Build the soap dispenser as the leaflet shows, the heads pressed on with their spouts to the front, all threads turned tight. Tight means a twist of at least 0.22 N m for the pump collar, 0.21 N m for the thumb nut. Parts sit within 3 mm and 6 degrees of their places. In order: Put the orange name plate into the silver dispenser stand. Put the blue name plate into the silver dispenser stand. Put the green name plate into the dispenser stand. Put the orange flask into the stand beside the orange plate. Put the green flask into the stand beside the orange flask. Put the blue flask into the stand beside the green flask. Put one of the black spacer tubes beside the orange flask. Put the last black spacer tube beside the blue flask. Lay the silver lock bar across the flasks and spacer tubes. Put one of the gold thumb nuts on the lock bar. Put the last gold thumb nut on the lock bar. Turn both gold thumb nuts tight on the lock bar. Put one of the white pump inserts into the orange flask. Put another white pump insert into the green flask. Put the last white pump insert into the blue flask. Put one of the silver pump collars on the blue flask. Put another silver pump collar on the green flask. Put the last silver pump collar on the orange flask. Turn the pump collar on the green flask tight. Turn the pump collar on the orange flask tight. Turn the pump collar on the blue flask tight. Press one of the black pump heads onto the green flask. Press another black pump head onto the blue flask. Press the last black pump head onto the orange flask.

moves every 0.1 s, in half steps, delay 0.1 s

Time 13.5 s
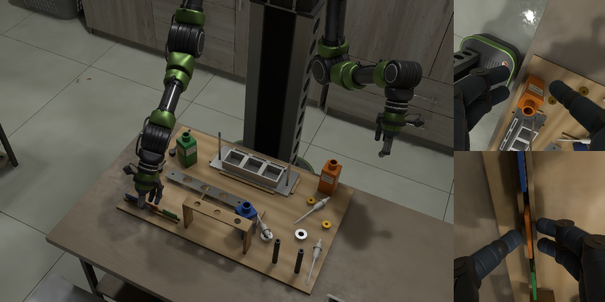C547 R440809482500600500545500589013t500485646i512514647m488514647e468723577 L613758498502599514483514402040t500529645i512472647m488472647e585745575

hold
hold
Rt500502500
Rt500503499i500498500m500498500
Rt500504498i500497499m500497499
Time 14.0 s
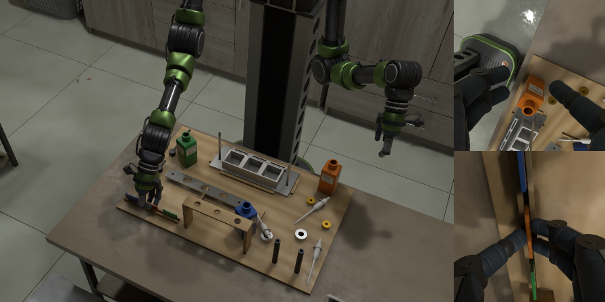C547 R441809482500600500545500589002t500490646i512509647m488509647e468723577 L613758498502599514483514402040t500529645i512472647m488472647e585745575

Rt500505498i500496499m500496499
Rt500505498
Rt500505498i500495499m500495499
Ri500495498m500495498
hold
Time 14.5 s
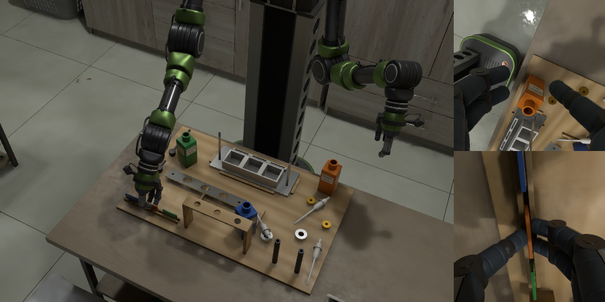C547 R441809482500600500545500589000t500491646i512508647m488508647e468723577 L613758498502599514483514402040t500529645i512472647m488472647e585745575

hold
hold
hold
hold
hold
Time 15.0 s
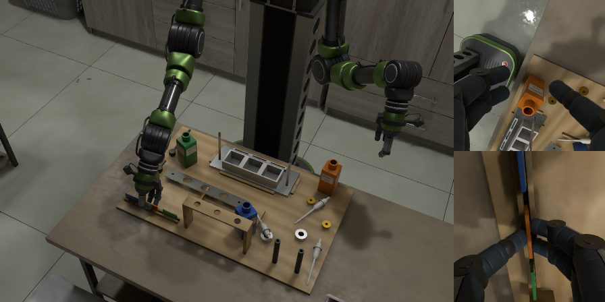C547 R441809482500600500545500589000t500491646i512508647m488508647e468723577 L613758498502599514483514402040t500529645i512472647m488472647e585745575

R499484504
R505468507
R526452522
R555444540
R581442560
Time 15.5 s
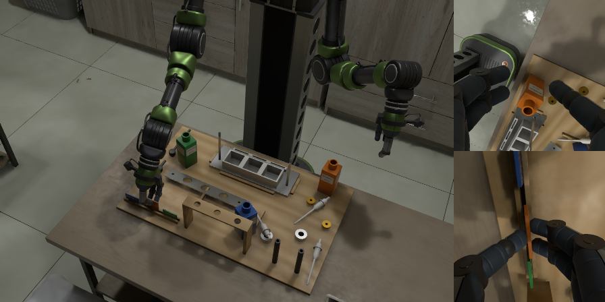C547 R446801486500600500545500589000t500491646i512508647m488508647e471728584 L613758498502599514483514402040t500529645i512472647m488472647e585745575

R595442572
R603444575
R605446574
R607452572
R610460569
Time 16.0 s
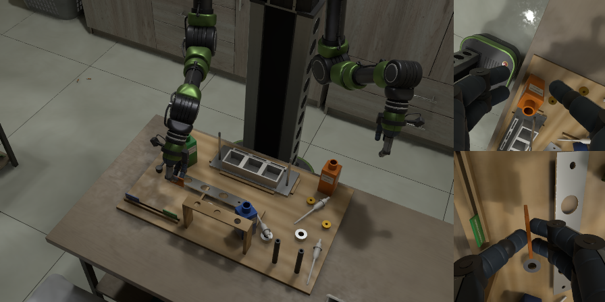C547 R468790501500600499545501589000t500491646i512508647m488508647e480739602 L613758498502599514483514402040t500529645i512472647m488472647e585745575

R612468567
R615476564
R618486560
R621496557500500498500
R624506553
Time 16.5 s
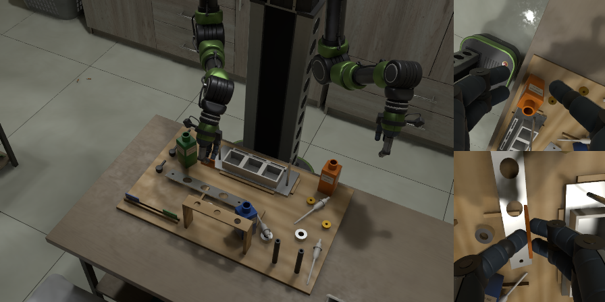C547 R493786513500600499545500589000t500491646i512508647m488508647e486743613 L613758498502599514483514402040t500529645i512472647m488472647e585745575

R624512549
R627516548
R627518546
R629520546
R627522546
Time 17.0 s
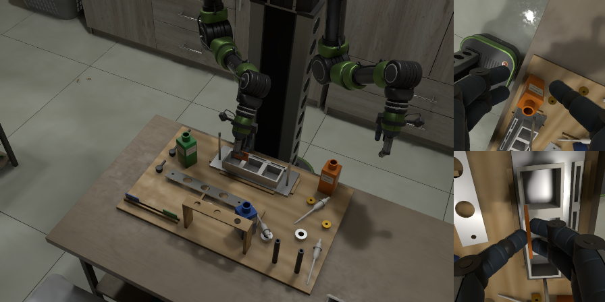C547 R520790523500600500545500589000t500491646i512508647m488508647e492743617 L613758498502599514483514402040t500529645i512472647m488472647e585745575

R626526541
R618530531
R597540513
R574546497
R541536490
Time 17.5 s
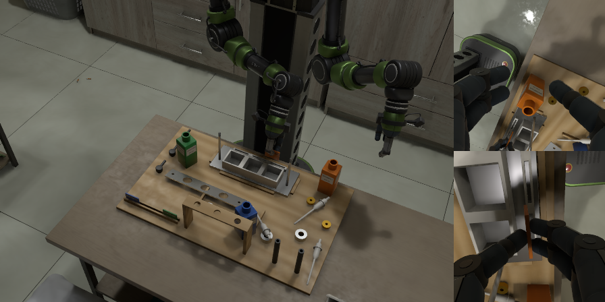C547 R541797527500600500546500589000t500491646i512508647m488508647e499741614 L613758498502599514483514402040t500529645i512472647m488472647e585745575

R520518494
hold
hold
hold
R498502502504500499500
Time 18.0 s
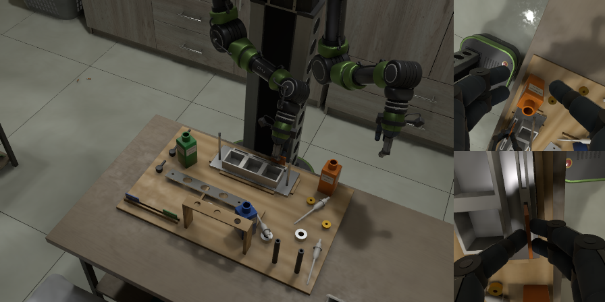C547 R544800526501600500545500589000t500491646i512508647m488508647e501741612 L613758498502599514483514402040t500529645i512472647m488472647e585745575

R498508498509500498500
R498514498511500496500
R498518498509500498500
R500520500
R500520500
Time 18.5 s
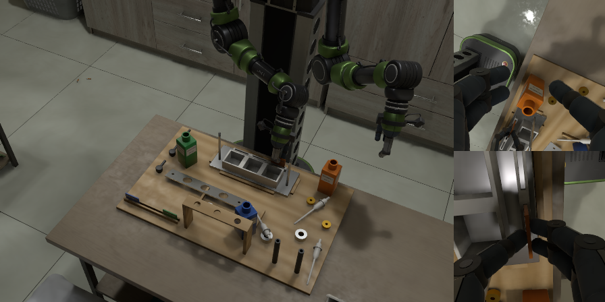C547 R544803525502600506545494589000t500491646i512508647m488508647e502740609 L613758498502599514483514402040t500529645i512472647m488472647e585745575

R498518502
R498514502
hold
hold
hold
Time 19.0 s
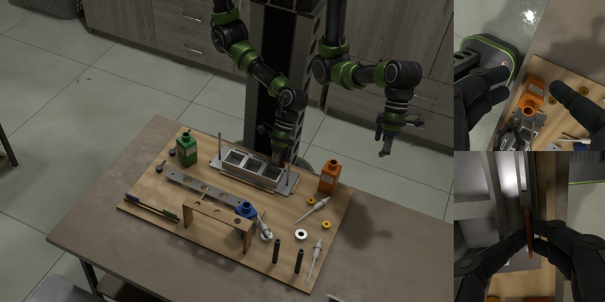C547 R543806525502600506545494589000t500491646i512508647m488508647e502739609 L613758498502599514483514402040t500529645i512472647m488472647e585745575

hold
Rt500501500i500500499m500501500
Rt500499500i500499500m500499500
R499496504t500498500i500501500m500501500
R498490502t500497500i500502500m500502500
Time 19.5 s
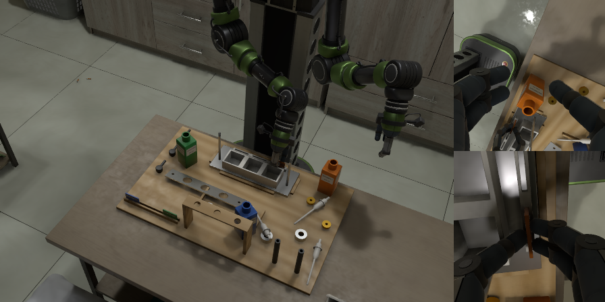C547 R543805525502600506545494589003t500489646i512509647m488509647e502739609 L613758498502599514483514402040t500529645i512472647m488472647e585745575

R494470501t500497500i500504500m500504500
R485448495t500494500i500507500m500507500
R456434484500500502500t500496500
R424436473501500504500
R393456467501500506500i500501500m500501500
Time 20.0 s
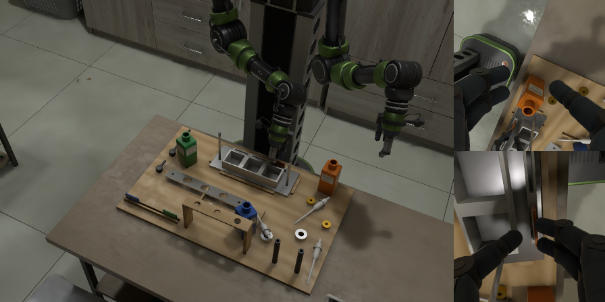C547 R535795522501600506545494589015t500484646i512516647m488516647e500740609 L613758498502599514483514402040t500529645i512472647m488472647e585745575

R375478465501500506500
R364494465
R362498464501500504500
R360498464501500506500
R361498462
